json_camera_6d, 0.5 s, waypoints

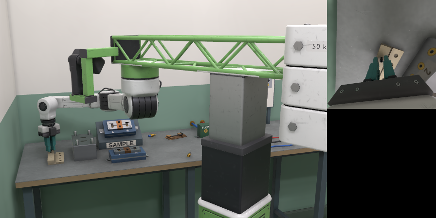R -569 198 1805, 1 97 22, 69 -17 71, 17. Base. Camera 1455, -1 -98 -22
{"arm": {"position": [-0.569, 0.198, 1.805], "rotation": [-0.727, -0.150, 0.670, 0.687, -0.168, 0.707], "gripper": 0.017}, "base": [0.000, 0.000, 0.000]}

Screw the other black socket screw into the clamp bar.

{"arm": {"position": [-0.569, 0.193, 1.804], "rotation": [-0.727, -0.151, 0.670, 0.687, -0.167, 0.707], "gripper": 0.000}, "base": [0.000, 0.000, 0.000]}
